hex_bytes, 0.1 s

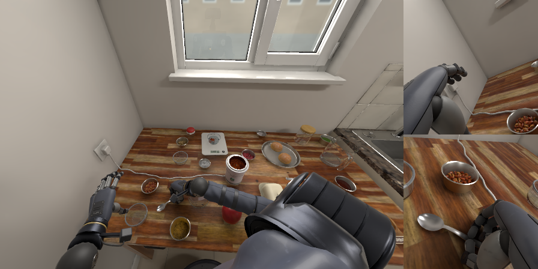R -137 685 298, -27 94 -21, -62 0 78, 0, tips 18 35 106, 19 53 108, 6 43 71, -10 40 63, -21 39 57. L -303 509 247, -2 76 65, 24 64 -73, 96, tips 15 23 117, 21 -117 117, 4 -117 118, -13 -118 115, -27 -112 97. Base. Head -37 41. Camera 682, 0 66 75, 100 0 0

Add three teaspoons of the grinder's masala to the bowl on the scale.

8227F67A5800800800FFF80080C7F5800800800800800800800800800800800800800800800800800800000800800800800800800800800800800800800800800800800800800800800
